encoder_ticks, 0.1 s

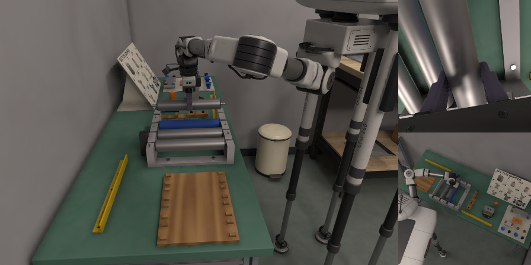R joints -33 110 88 114 71 84 -69, 634 -194 146, 0 1 -100, -21 -98 -1, 42. Torso joints 596. Base. Camera 846 779 553, -22 -86 -47, -97 25 -1
1676,3301,3055,3350,2858,2999,1265,42,596,0,0,2048

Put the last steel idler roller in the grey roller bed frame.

1772,3268,3042,3309,2878,3031,1202,32,596,0,0,2048
